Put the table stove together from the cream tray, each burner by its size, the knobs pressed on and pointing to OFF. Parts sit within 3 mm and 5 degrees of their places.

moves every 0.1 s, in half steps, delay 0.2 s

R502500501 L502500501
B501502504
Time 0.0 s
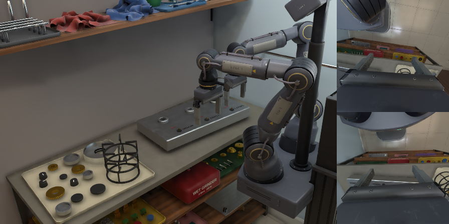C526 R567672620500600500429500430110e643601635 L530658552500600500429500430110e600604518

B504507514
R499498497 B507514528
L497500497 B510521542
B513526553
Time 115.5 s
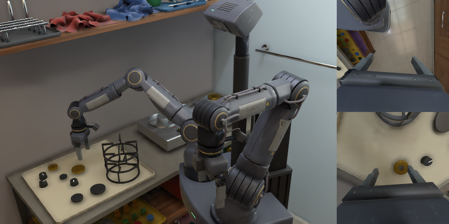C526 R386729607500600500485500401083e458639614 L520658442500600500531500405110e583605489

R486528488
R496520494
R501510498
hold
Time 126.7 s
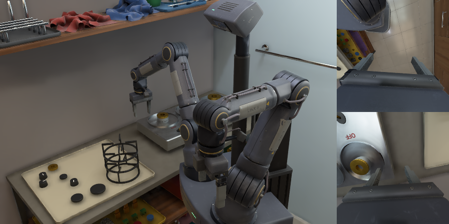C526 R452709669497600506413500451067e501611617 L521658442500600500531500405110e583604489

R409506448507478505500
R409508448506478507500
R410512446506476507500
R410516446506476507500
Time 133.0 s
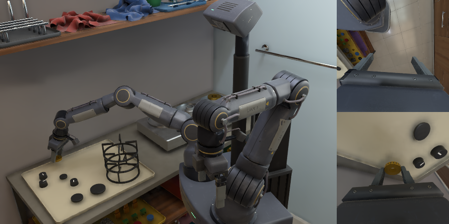C526 R354733613467594511469500405047e447652608 L520658442500600500531500405110e583604489

R590472554500518500500
R589472551499518497500
R590472554499520497500
R592470555500522500500e565450515
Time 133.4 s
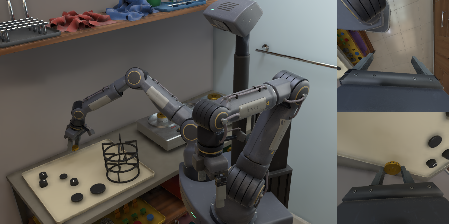C526 R373726625468594515458500409047e461635615 L520658442500600500531500405110e583604489

R590472554500522500500
R590472554500522500500
R590472554500522500500
R592474556501522498500
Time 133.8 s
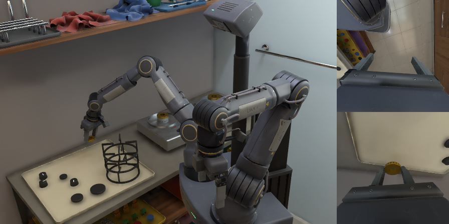C526 R392721637471594519444500417047e475624618 L520658442500600500531500405110e583605489

R592474555501524498500
R592476555500524500500
R594476555500524500500
R592478555500524500500
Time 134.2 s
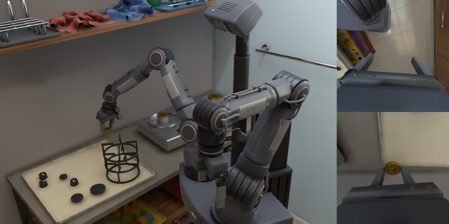C526 R412716649476594524430500428047e488616617 L520658442500600500531500405110e583604489

R590480554500524500500
R592482555500524500500
R594484555500524500500
R594486555501524498500
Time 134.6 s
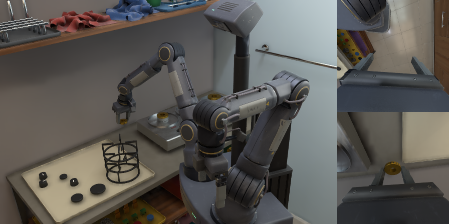C526 R432711661480594528419500442047e498610613 L521658442500600500531500405110e583605489

R594488555501524498500
R592490555500524500500
R592490555500522500500
R592490555500522500500
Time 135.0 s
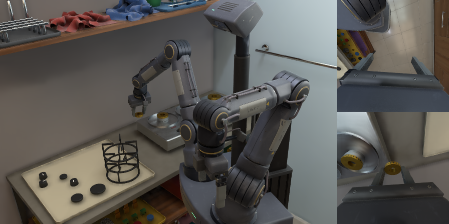C526 R452709673486594531409500458047e504607610 L521658442500600500531500405110e583605489

R591494552500522500500
R592496555501520498500
R596496556501520498500
R594498555502520501500
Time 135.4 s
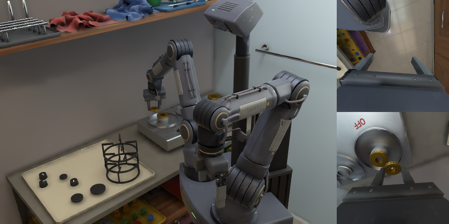C526 R472707685491594533404500474047e506606610 L521658442500600500531500405110e583605489

R592498555502518501500e509512525
R593500553500518500500
R589502551500516500500
R584504549501512498500
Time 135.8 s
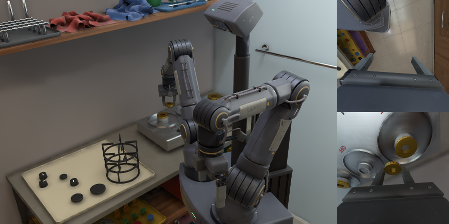C526 R492707698496594534401500488047e507608614 L521658442500600500531500405110e583605489

R575508543501510498500
R563512536502508501500
R552516527
R539520520
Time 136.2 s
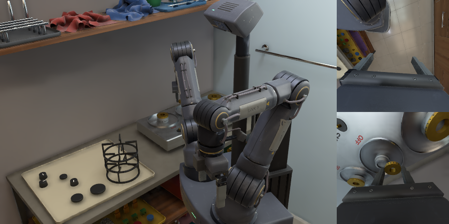C526 R511709709500594534400500498047e509613622 L521658442500600500531500405110e583605489

R523520512501500498500
R509516504
R503508499
hold
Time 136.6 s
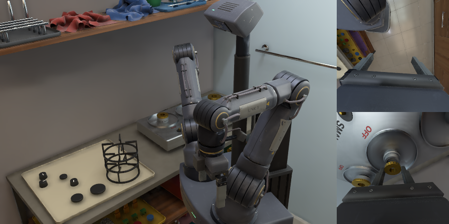C526 R520714714500594534400500500047e511617628 L521658442500600500531500405110e583605489

hold
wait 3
R499496497
R497496497
hold
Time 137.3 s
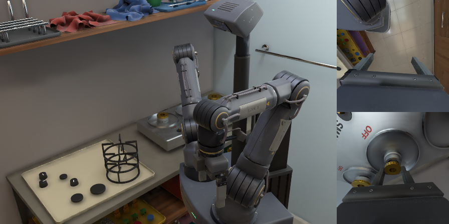C526 R520715714500594534400500500047e511617629 L521658442500600500531500405110e583605489

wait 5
R501498498
R501502498
R501506498
R501508498
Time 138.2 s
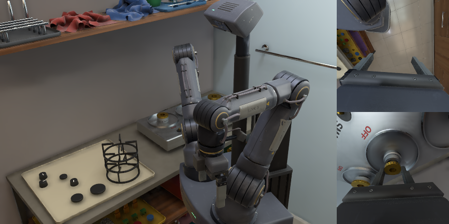C526 R519715714500594534400500500047e511617629 L521658442500600500531500405110e583605489

R501508498
R499508497
R499508497
R499508497
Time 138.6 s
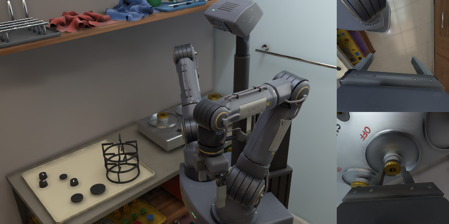C526 R520717714500594534400500500047e511618630 L521658442500600500531500405110e583605489

hold
hold
hold
R501498498500500500512
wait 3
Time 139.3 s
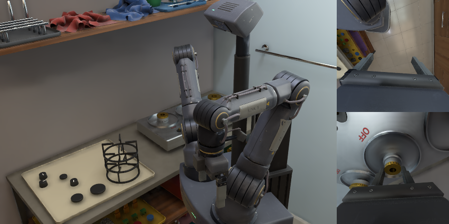C526 R519719714500594534400500500047e511619630 L521658442500600500531500405110e583605489

hold
R501496498
hold
hold
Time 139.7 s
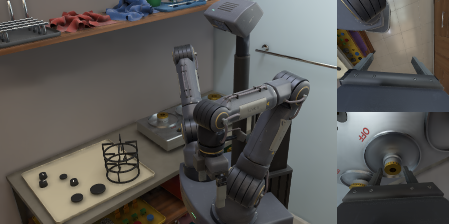C526 R519719714500594534400500500059e511619630 L521658442500600500531500405110e583605489

hold
hold
R499482497500500500496
R496466494
R484460485500498500500
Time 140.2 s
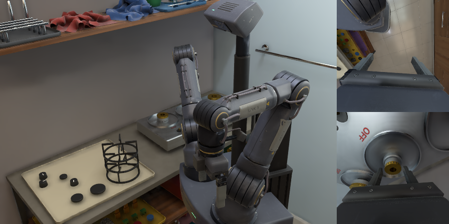C526 R519718714500594534400500500059e511619630 L521658442500600500531500405110e583605489

R468464472499496502500
R445470454497490501500
R425478440496486499500
R414486431496482500500
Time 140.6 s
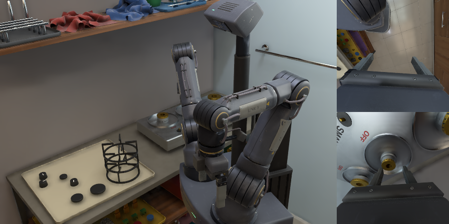C526 R515710710499594534400500498055e510614625 L521658442500600500531500405110e583605489

R414492431496480500500
R413494428494478500500
R414496429494478500500
R411498427494478500500
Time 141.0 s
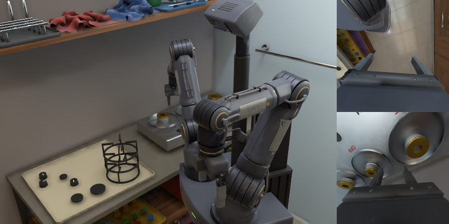C526 R496708695495595531401500484055e508608614 L521658442500600500531500405110e583605489

R413500428494476498500
R414502429494474498500
R413504426493474497500
R413504428493474497500
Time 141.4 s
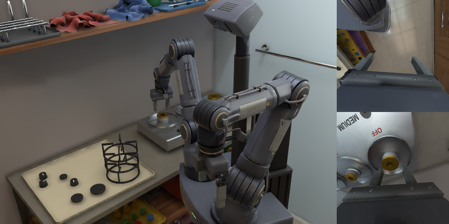C526 R477708680491596525406500466055e508605608 L521658442500600500531500405110e583605489

R414506429493472497500
R414508429494472498500
R416510430494472498500
R416512430493472497500e481514525
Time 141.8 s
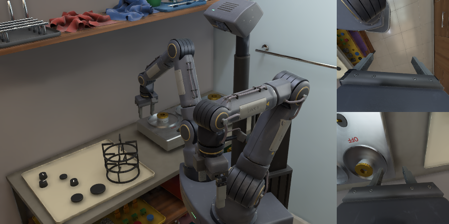C526 R457709664489598518415501448055e507605607 L521658442500600500531500405110e583605489

R416512430493472495500
R418514430495474496500
R414516429495472496500
R418518430495472496500
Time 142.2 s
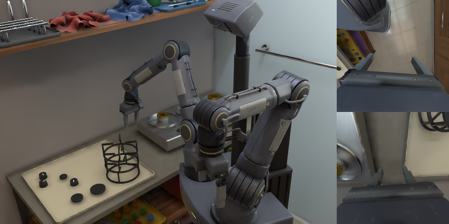C526 R439712649490599512428501431055e503608612 L521658442500600500531500405110e583605489

R418520430495472496500
R416520430495474496500
R419520433497474497500
R418522430498474495500
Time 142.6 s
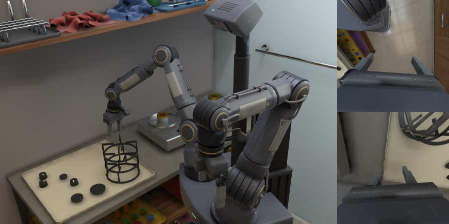C526 R420717633491599506444500417055e491614617 L520658442500600500531500405110e583605489

R420524431498474495500
R416524430497476497500e425556498
R419522433497478497500
R421522434498478495500
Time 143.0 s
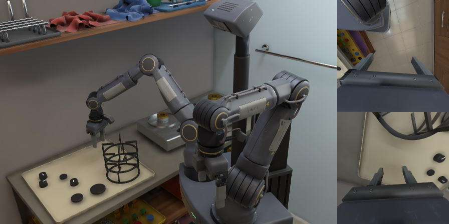C526 R402722618495600503462500408055e476624618 L520658442500600500531500405110e583605489

R418522430500478496500
R421522434499482497500
R425522435499484497500
R433520443501486498500
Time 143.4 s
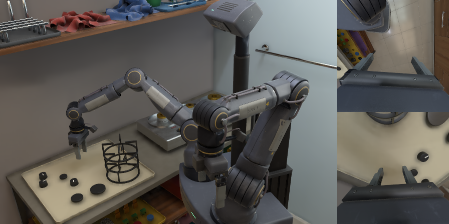C526 R383727603499600501477500403055e459638613 L520658442500600500531500405110e583605489

R439520449500490500500
R453522462
R466524471
R481522484
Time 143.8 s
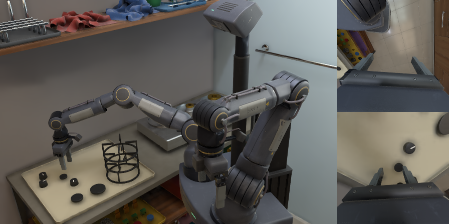C526 R369732591500600500486500401055e445652602 L520658442500600500531500405110e583605489

R490518492
R499510497
hold
R502498501
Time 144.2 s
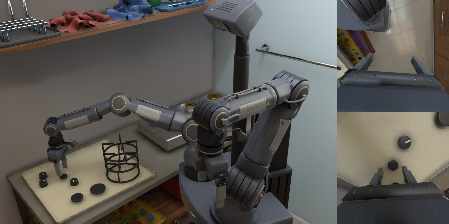C526 R365737588500600500486500401055e441660596 L520658442500600500531500405110e583605489

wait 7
R504498501
hold
hold
hold
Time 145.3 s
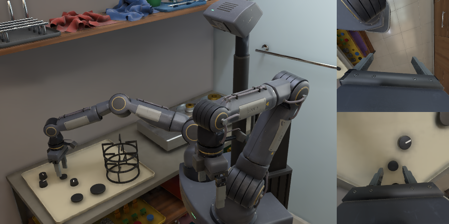C526 R365737588500600500486500401055e441660597 L520658442500600500531500405110e583605489

R503508499
R503520499
R502528501
R502528501
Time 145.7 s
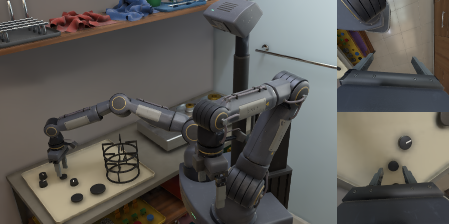C526 R365738588500600500486500401055e441660597 L520658442500600500531500405110e583605489

R503520499
R501508498
hold
hold
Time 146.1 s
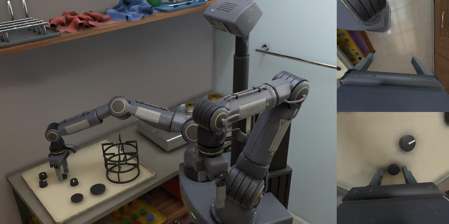C526 R365744588500600500486500401055e440663597 L520658442500600500531500405110e583605489

R503498499500498500470
hold
R503498499500500500500
hold
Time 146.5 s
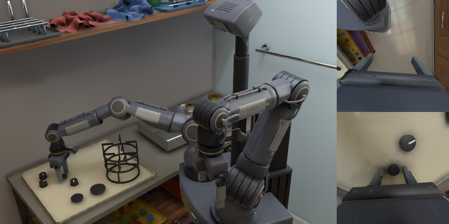C526 R365745588500600500486500401055e440664597 L520658442500600500531500405110e583605489

hold
hold
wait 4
R504480501
R507460505
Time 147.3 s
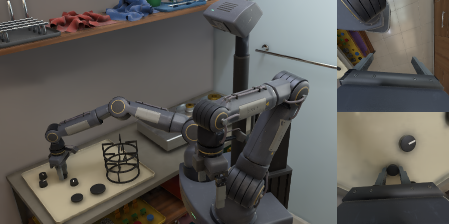C526 R365745588500600500486500401034e440664596 L520658442500600500531500405110e583605489

R520450515500504500500e518462525
R538450528500508500500
R559456547500512500500
R574462558500516500500
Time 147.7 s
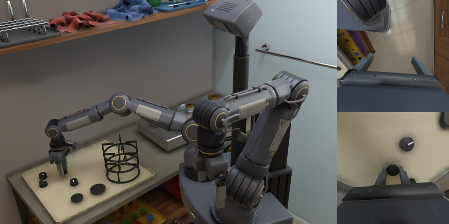C526 R367738590500600500485500401034e442658599 L520658442500600500531500405110e583605489

R582466565500518500500
R584470564498518499500
R585472567499520497500
R584472564501522498500
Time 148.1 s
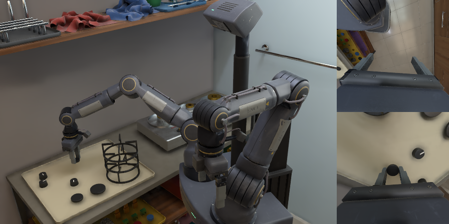C526 R381730602499600500474500403034e454642611 L520658442500600500531500405110e583604489

R584472564500524500500e570450530
R583472566500524500500
R585472567500526500500
R582474563500526500500
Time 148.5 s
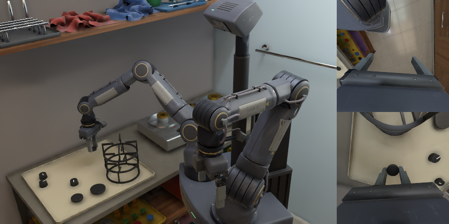C526 R400724616500600500458500409034e470629618 L520658442500600500531500405110e583604489

R583474566501526498500
R587474567501526498500
R587476567500528500500
R587478567500528500500
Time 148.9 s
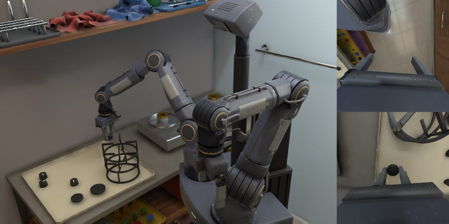C526 R418719631500600500441500419034e484619620 L520658442500600500531500405110e583604489

R587480567498528499500
R583480566500528500500
R584482569501528498500
R585484567501526498500
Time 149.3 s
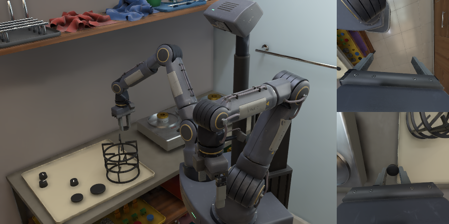C526 R436714646500600500426499433034e496613618 L521658442500600500531500405110e583604489

R583488566500526500500
R585488567500526500500
R587490567501526498500
R585492567501526498500e517504511
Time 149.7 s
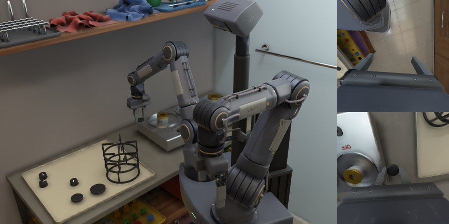C526 R455711661500600500413500450034e502610615 L521658442500600500531500405110e583604489

R585494567500526500500
R586494569502526501500
R583494566502522501500
R585496567500522500500
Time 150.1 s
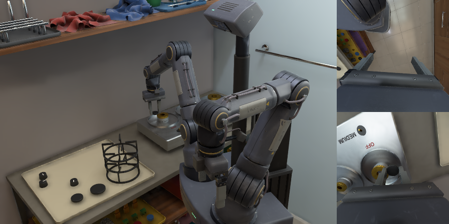C526 R474710676500600500405500469034e506610617 L521658442500600500531500405110e583605489

R587498567500522500500
R587500567501520498500
R583500566501518498500
R582500565501518498500
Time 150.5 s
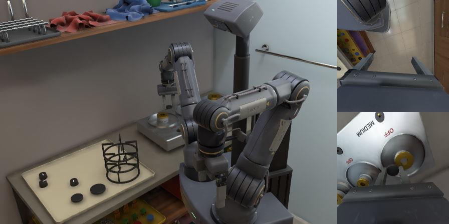C526 R493709691500600500401500486034e507614624 L521658442500600500531500405110e583605489

R573502555502514501500
R565504548502508501500
R553508541
R541510532
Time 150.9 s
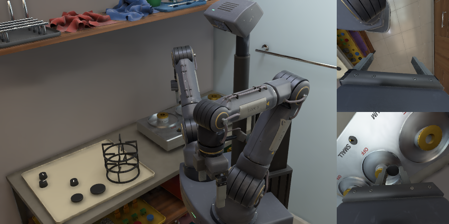C526 R510710705500600500400500498034e510621633 L521658442500600500531500405110e583605489

R527512519e518520520
R515512510
hold
hold
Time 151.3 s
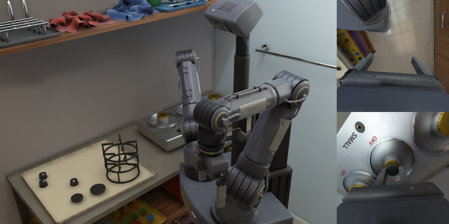C526 R519712713500600500400500499034e514627639 L521658442500600500531500405110e583605489

R499498497
hold
hold
hold
R500498496
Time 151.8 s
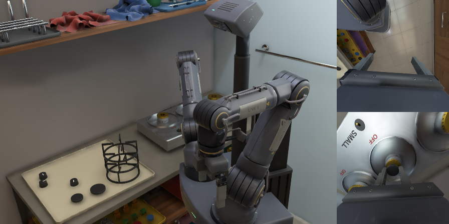C526 R520713714500600500400500499034e515628640 L521658442500600500531500405110e583605489

R498498495
hold
hold
hold
hold
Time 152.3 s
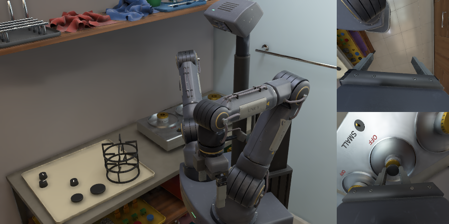C526 R519714713500600500400500499034e514628640 L521658442500600500531500405110e583605489

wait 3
R499502497
R499506497
R501508498
R501508498
R501508498
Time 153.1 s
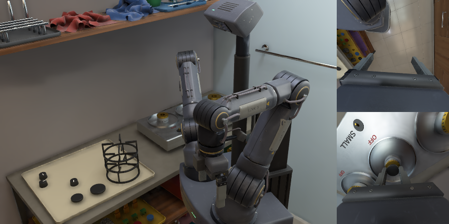C526 R519715713500600500400500499034e514628640 L521658442500600500531500405110e583605489

R500508496
R500508496
hold
R501500498
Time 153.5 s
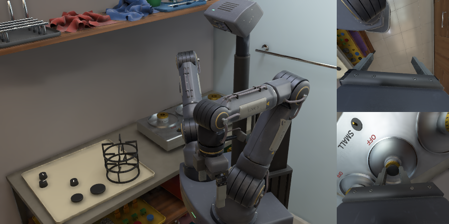C526 R519717713500600500400500499034e514629640 L521658442500600500531500405110e583605489

hold
hold
R501500498500502500512
R501498498
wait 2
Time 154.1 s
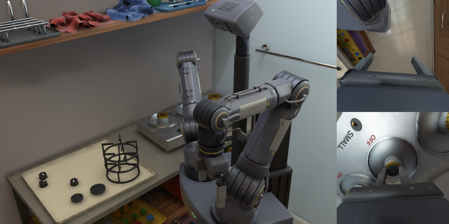C526 R519717713500600500400500500034e514629640 L521658442500600500531500405110e583605489

hold
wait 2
R500482496500500500525
R495468491
R483468478500498500500
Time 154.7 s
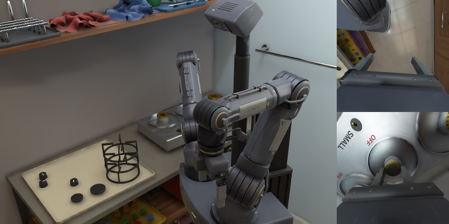C526 R519717713500600500400500500046e514629641 L521658442500600500531500405110e583605489

R469472459500494500500
R452476437500490500500
R439478421500486500500
R433478415500482500500
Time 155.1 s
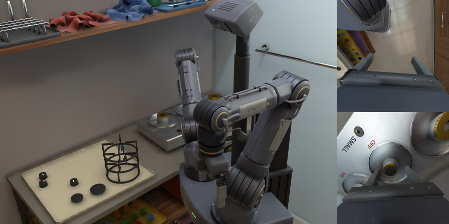C526 R516711708500600500400500498071e513623636 L521658442500600500531500405110e583605489

R435480415500480500500
R434480413500478500500
R434478413500476500500
R434476413497476501500
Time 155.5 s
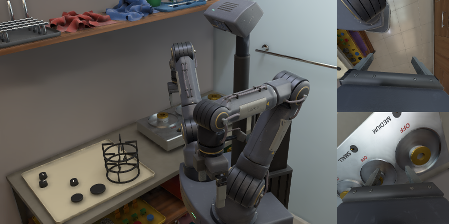C526 R502707691500600500401500485071e509612621 L521658442500600500531500405110e583605489

R433476415497476501500
R433478415500474500500
R433478415500472500500
R435478415498472499500
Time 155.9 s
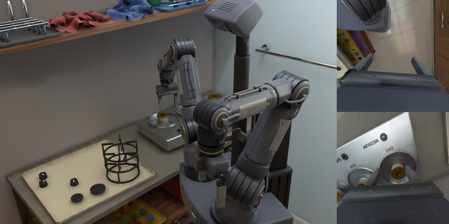C526 R487702672500600500405500468071e509605608 L521658442500600500531500405110e583605489

R435480415498472499500
R435482415499472502500
R434482413499472502500
R435482415500472500500
